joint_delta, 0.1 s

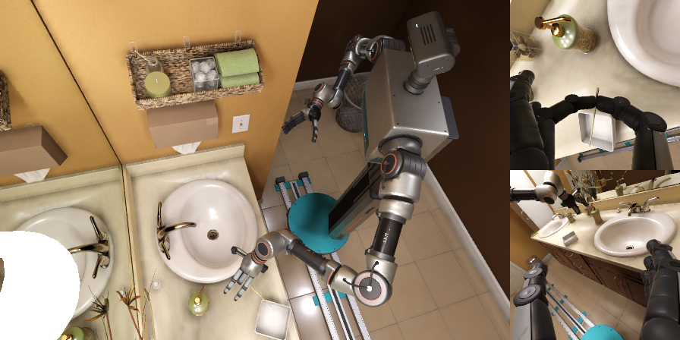R joints 0 57 -64 135 -11 -10 143, 336 -61 1119, 38 88 -28, 83 -46 -32, 126, tips 0 -75 145, 23 74 147, 0 74 147, -23 74 147. L joints 15 70 -47 109 29 -67 116, 514 569 1010, 34 34 -88, -28 -85 -44, 0, tips 0 10 129, 23 -83 143, 0 -5 131, -23 -82 143. Torso joints 935. Base. Camera 555 798 2271, -3 -49 -87, -99 -11 10

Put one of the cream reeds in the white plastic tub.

R500500500500500501500500m500500500r500500500 L471472483454445514513500t500497498i500500500m500505496r500500500 B500500500
